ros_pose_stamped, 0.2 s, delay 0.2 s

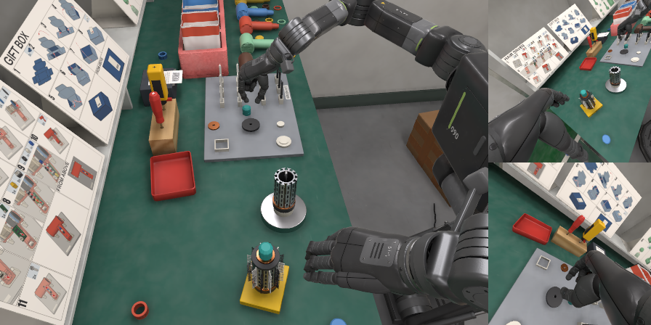R 546 -274 156, 6 0 -100, 99 -15 6, 7, tips 15 31 125, 16 62 126, 6 43 74, -10 40 66, -22 39 59. L 436 351 333, -9 -15 -98, -86 50 0, 96, tips 15 12 123, 21 -106 124, 4 -106 125, -13 -107 122, -28 -104 102. Base. Camera 594 593 840, -1 -67 -74, -100 6 -3
right_pose: {position: {x: 0.5458, y: -0.2742, z: 0.1563}, orientation: {x: 0.758, y: 0.651, z: 0.022, w: 0.018}}
right_gripper: {position: 0.0068}
right_thumb: {thumb_x: 0.0153, thumb_y: 0.0308, thumb_z: 0.1245}
right_index: {index_x: 0.0155, index_y: 0.0618, index_z: 0.1257}
right_middle: {middle_x: 0.0064, middle_y: 0.0434, middle_z: 0.0743}
right_ring: {ring_x: -0.0099, ring_y: 0.0398, ring_z: 0.0658}
right_little: {little_x: -0.0217, little_y: 0.0387, little_z: 0.0592}
left_pose: {position: {x: 0.4362, y: 0.3506, z: 0.3332}, orientation: {x: 0.497, y: -0.863, z: 0.044, w: 0.078}}
left_gripper: {position: 0.0960}
left_thumb: {thumb_x: 0.0151, thumb_y: 0.0120, thumb_z: 0.1231}
left_index: {index_x: 0.0211, index_y: -0.1057, index_z: 0.1242}
left_middle: {middle_x: 0.0040, middle_y: -0.1062, middle_z: 0.1253}
left_ring: {ring_x: -0.0125, ring_y: -0.1069, ring_z: 0.1215}
left_little: {little_x: -0.0281, little_y: -0.1044, little_z: 0.1022}
base: {forward: 0.0000, left: 0.0000, turn_left: 0.000}

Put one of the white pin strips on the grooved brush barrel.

right_pose: {position: {x: 0.5661, y: -0.3781, z: 0.1410}, orientation: {x: 0.756, y: 0.653, z: 0.027, w: 0.028}}
right_gripper: {position: 0.0069}
right_index: {index_x: 0.0153, index_y: 0.0623, index_z: 0.1258}
right_middle: {middle_x: 0.0063, middle_y: 0.0435, middle_z: 0.0739}
right_ring: {ring_x: -0.0100, ring_y: 0.0399, ring_z: 0.0660}
right_little: {little_x: -0.0210, little_y: 0.0390, little_z: 0.0590}
left_pose: {position: {x: 0.4361, y: 0.3502, z: 0.3334}, orientation: {x: 0.497, y: -0.863, z: 0.044, w: 0.078}}
base: {forward: 0.0000, left: -0.0001, turn_left: 0.000}
